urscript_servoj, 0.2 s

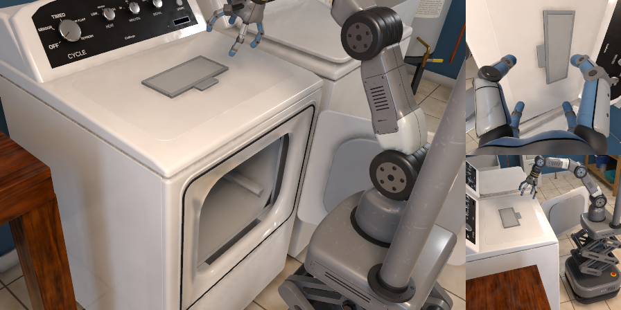R joints 8 25 54 3 73 37, 530 -55 1083, 46 -1 -89, 63 -71 33, 106, tips 0 -60 123, 60 0 123, 0 60 123, -60 0 123. Torso joints 99. Camera -140 816 1486, 48 -66 -57, -77 -63 8
servoj([0.1345, 0.4408, 0.9448, 0.0598, 1.2802, 0.6505])
rq_move(40)
set_thumb([0.000, -0.060, 0.123])
set_index([0.060, 0.000, 0.123])
set_middle([0.000, 0.060, 0.123])
set_ring([-0.060, 0.000, 0.123])
set_torso([0.099])

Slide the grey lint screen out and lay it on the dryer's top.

halt
